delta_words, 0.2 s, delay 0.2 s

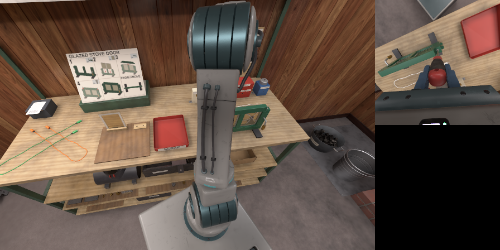R 161 427 580, 0 100 -1, -99 0 14, 31. Base. Head -28 50. Camera 777, 0 77 64, 100 0 0

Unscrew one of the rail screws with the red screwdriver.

R left 1 down 4 away 2 ccw 54 tipleft 1 close 10 B500500500
